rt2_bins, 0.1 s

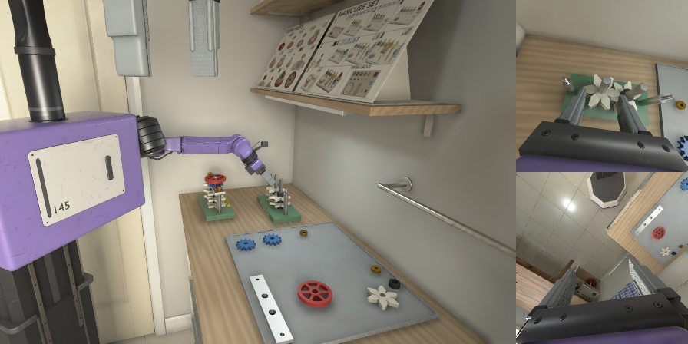R 509 -165 581, 0 0 -100, 0 100 0, 94. L 258 760 137, 51 40 -76, 62 -78 0, 56. Base. Camera 702 -416 572, -37 88 -30, 92 39 1

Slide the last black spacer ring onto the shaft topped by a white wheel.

0 128 128 128 128 128 128 0 128 128 142 128 128 128 103 128 128 128
